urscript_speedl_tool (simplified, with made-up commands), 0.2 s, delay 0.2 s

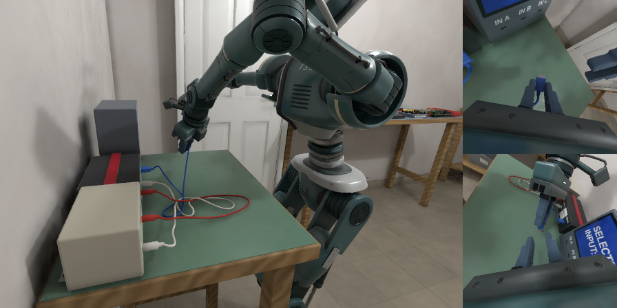R -138 214 864, -2 55 -83, -68 -62 -40, 24. L -137 260 775, -30 84 46, 52 -26 81, 19. Base. Camera 1238, 2 33 94, 100 -5 0

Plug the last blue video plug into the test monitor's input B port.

right: speedl(in_tool([-0.017, 0.006, -0.038, 0.04, -0.17, 0.36]), a=5)
right: rq_move(200)
left: speedl(in_tool([0.013, 0.003, 0.030, 0.30, 0.11, -0.13]), a=5)
left: rq_move(255)
set_base([0.000, 0.000, 0.00])
